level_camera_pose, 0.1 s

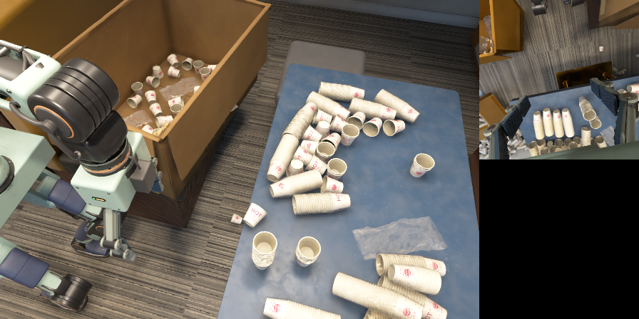R -169 535 254, 1 100 -1, 21 1 98, 118. Camera 1603, 0 82 58, 100 0 0
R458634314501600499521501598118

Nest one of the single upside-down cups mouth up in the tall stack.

R462636317505600495507504600078
